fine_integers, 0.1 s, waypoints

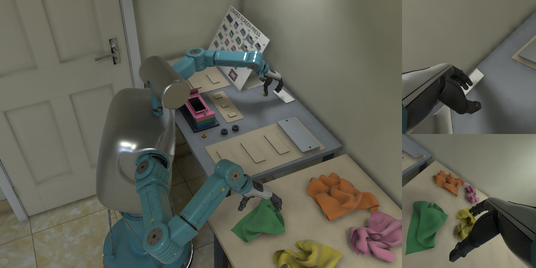R 474 -370 194, 0 0 -100, 100 0 0, 96, tips 15 -12 123, 21 106 124, 4 106 125. L 660 422 68, -1 -1 -100, -94 -35 1, 44, tips 15 -17 124, 22 -76 125, 4 -76 125. Base. Camera 276 -1218 1318, 1 73 -68, 100 -4 -2
47383,-37021,19423,22199,22214,-7,9600,1504,-1203,12307,2122,10563,12425,405,10632,12533,66000,42159,6785,25685,-17903,-91,4362,1468,-1734,12448,2156,-7614,12495,424,-7578,12524,0,0,0

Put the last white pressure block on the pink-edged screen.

47395,-37040,19332,22205,22223,0,9600,1500,-1198,12309,2123,10560,12426,403,10630,12534,72333,45520,4985,26632,-16675,-108,4331,1484,-1714,12449,2152,-7619,12492,428,-7584,12520,-60,-36,2
